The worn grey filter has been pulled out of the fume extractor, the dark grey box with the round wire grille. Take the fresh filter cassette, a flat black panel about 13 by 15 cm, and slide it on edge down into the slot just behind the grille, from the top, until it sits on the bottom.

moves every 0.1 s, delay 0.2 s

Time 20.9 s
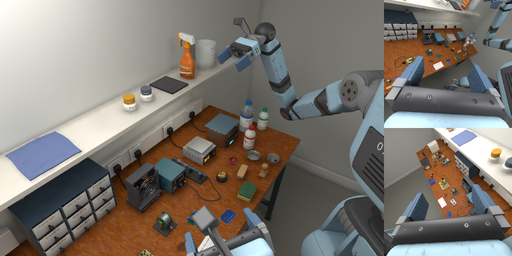C536 R532592474425544450449509585094e615659508 L512601315484539591593475527094e583643225

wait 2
R499498498499499501500
R498495495497497502500e501497503
R496493492495494503500e503494505
R495490490493493504500e503493506
R494486488491492505500e502491507
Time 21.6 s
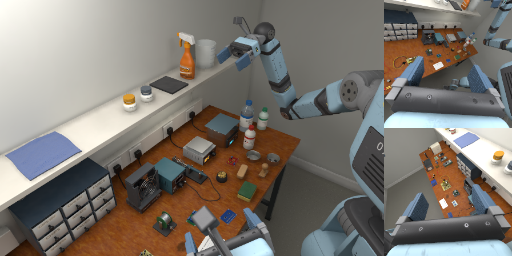C536 R532591473426541446446511583094e615659508 L512601315484539591593475527094e583643225

R493483486489490505500e503490509
R492480486486490506500e503488509
R491476487482490506500e504487510
R490473491479491506500e504485511
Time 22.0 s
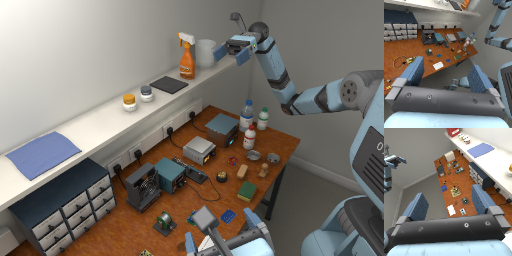C536 R529584467432527432434518573094e616655512 L512600315484539591593475527094e583643225

R488471495477493505500e504484511
R485469501474495504500e504482511
R480469508471497502500e504480512
R475471516469501499500e503479512
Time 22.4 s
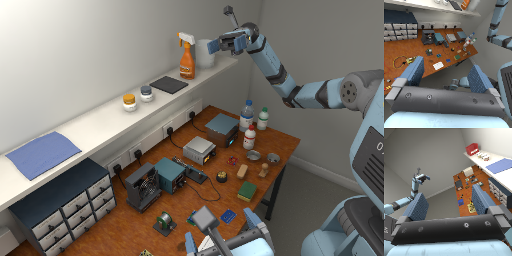C536 R524572464440497420424534555094e617648517 L512600315484539591593475527094e583643225

R469474524468505497500e503478512
R463481533468509494500e502477511
R458490541468512491500e500476510
R454501547468515487500e501475510
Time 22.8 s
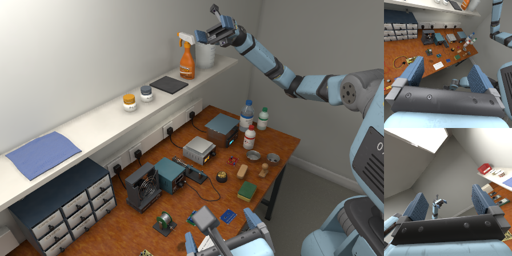C536 R512560472437463431427558536094e619638522 L512600315484539591593475527094e583643225

R452512553470519484500e500474510
R453525556473521481500
R457536557475523478500e499474508
R464546556477524475500e498473507
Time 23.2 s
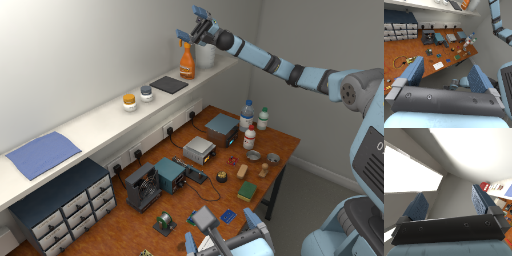C536 R491562493416456469449584519094e619627526 L512601315484539591593475527094e583643225

R472554552480523473500e497475506
R481559548483522472500e496476505
R490559544485521472500e495476504
R498558538487520473500e495478503
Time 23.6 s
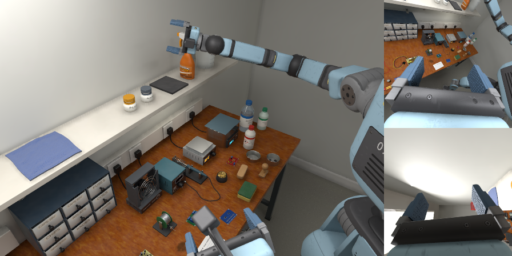C536 R477583516401488510487599500094e617616529 L512601315484539591593475527094e583643225

R505555532489518474500e496478503
R510550527491516475500e495480502
R514543522492514476500
R515535517493512479500
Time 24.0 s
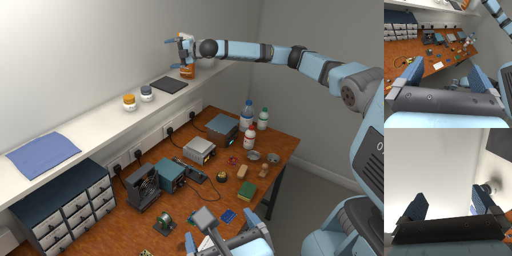C536 R476608532412530536524595480094e616607531 L512601315484539591593475527094e583643225

R515530512494509483500
R513522509496507486500
R511516506497506489500
R507510504498504493500
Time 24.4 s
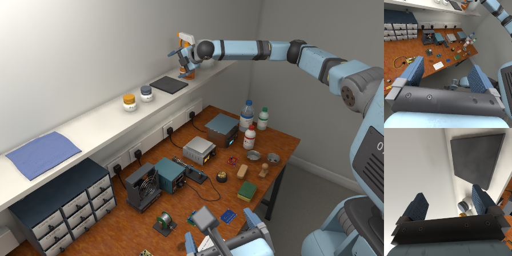C536 R483623539431557544546582466094e614601531 L512601315484539591593475527094e583643225

R503506502
R501502500500500499500
hold
hold
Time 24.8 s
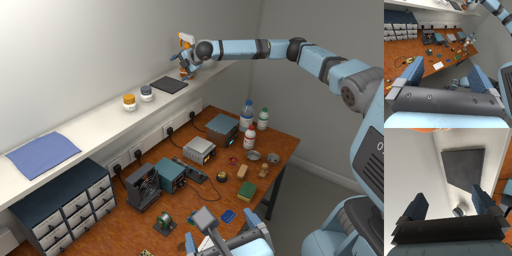C536 R485627540438564546551577462094e613599531 L512601315484539591593475527094e583643225

R498503502500500500460
R495508504500500500460
R491517507500500500460
R487524509500500500461
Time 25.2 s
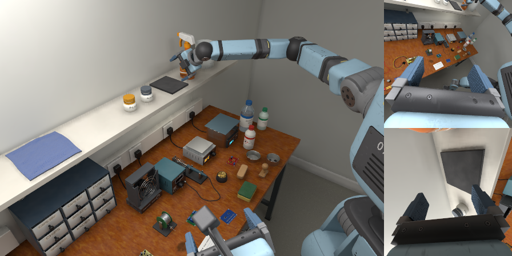C536 R485628541439564546551577462081e613598531 L512600315484539591593475527094e583643225

R485528511
R485528510
R490524507
R495517503
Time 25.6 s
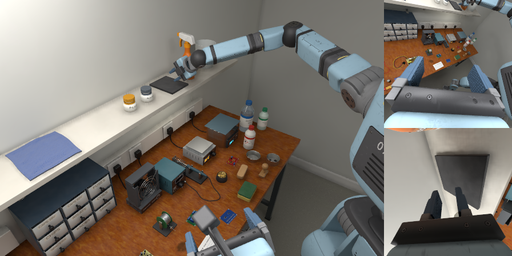C536 R479638545439564546551577462032e605582529 L512600315484539591593475527094e583643225

R499511501
R500507500
hold
R501505500
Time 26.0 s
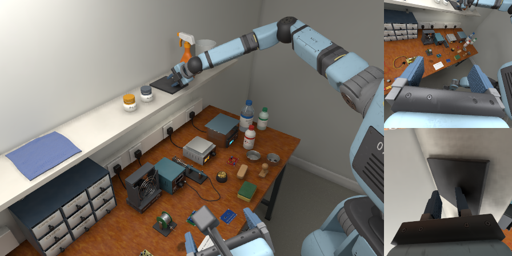C536 R477645546438564546551577462031e598577526 L512600315484539591593475527094e583643225

R504505498
R508505495
R513504492
R516505491e522526509
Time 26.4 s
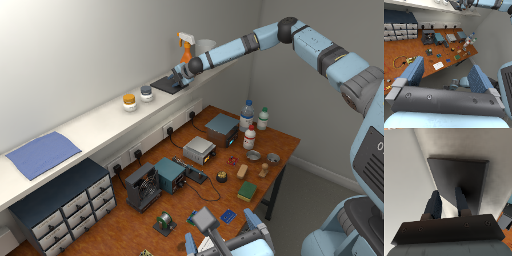C536 R478645545438564546551577462030e598578527 L512601315484539591593475527094e583643225

R516505490
R515505490
R513505490
R510505493
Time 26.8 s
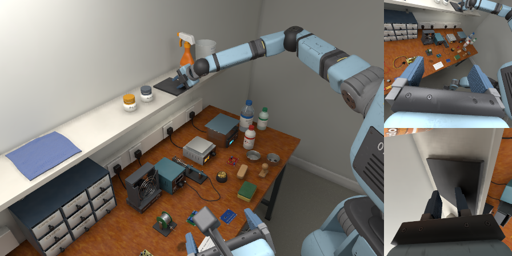C536 R484645541438564546551577462030e607587530 L513600315484539591593475527094e583643225

R506505496
R502504499
R501500500
R502496499500500501500
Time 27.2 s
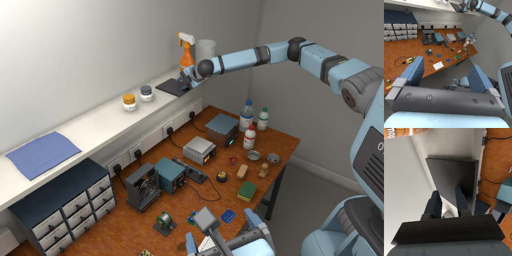C536 R487645538438564546551577462030e613599531 L513600315484539591593475527094e583643225

R507494495503500505500
R513495490507500509500
R517496487510500512500
R519497486511500514500
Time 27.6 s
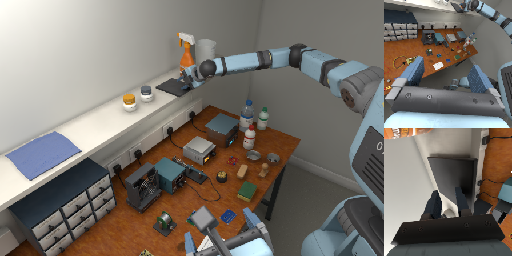C536 R490643537435559548547581464032e617606531 L512601315484539591593474527094e583643225

R519498486512500516500
R518501487512500516500
R513508490512500516500
R507515495512501516500
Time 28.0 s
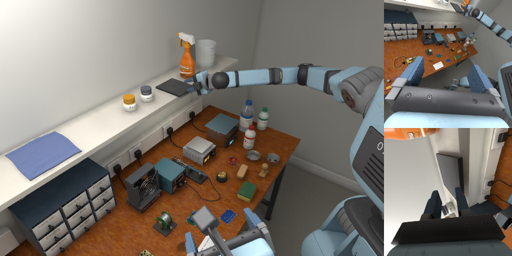C536 R498642531425536556529593479032e629626528 L512600315484539591593475527094e583643225

R504519497511500515500
R501518497510500513500
R495513501507500509500
R490507507504500505500
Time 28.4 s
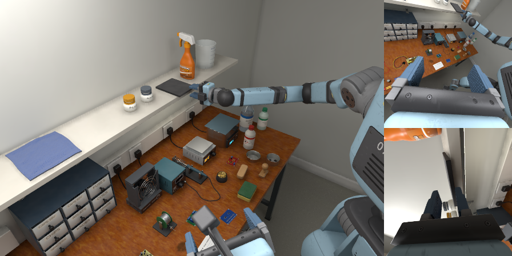C536 R501649529420509560507600495032e636645519 L512600315484539591593475527094e583643225

R489502509
R491501507
R495500503
R499500501
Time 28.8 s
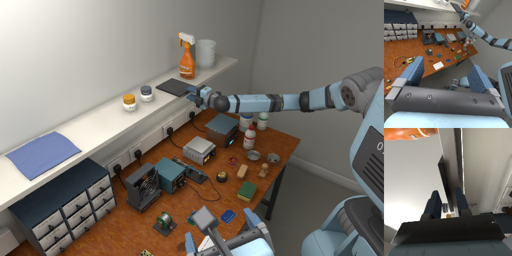C536 R497651532420500560500600500032e634653514 L512600315484539591593475527094e583643225

hold
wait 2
R499500501
hold
R499499501
